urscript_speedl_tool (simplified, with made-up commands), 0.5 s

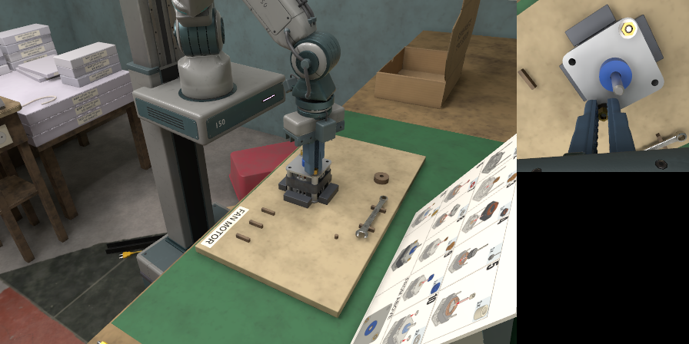R 87 442 680, 0 100 0, 85 0 52, 9. Camera 545, -3 55 83, 100 5 0

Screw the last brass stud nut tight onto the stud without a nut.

speedl(in_tool([-0.007, 0.010, 0.000, 0.00, 0.00, 2.09]), a=5)
rq_move(255)
